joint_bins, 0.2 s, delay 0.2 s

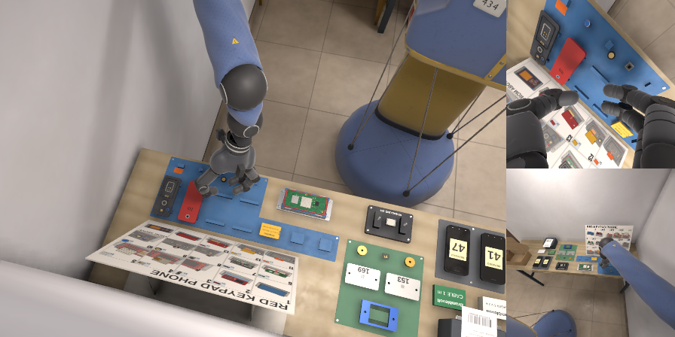R joints 113 62 -121 114 -67 -15 -2, 762 -455 74, 36 -10 -93, -71 61 -34, 36, tips 0 -30 158, 15 28 160, -15 28 160. Torso joints 616. Base. Camera 1007 -214 1012, -33 -20 -92, -46 89 -3

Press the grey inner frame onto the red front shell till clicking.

124 123 129 94 121 158 140 60 128 128 128 128 128 128 128 128 128 127 128 128 128
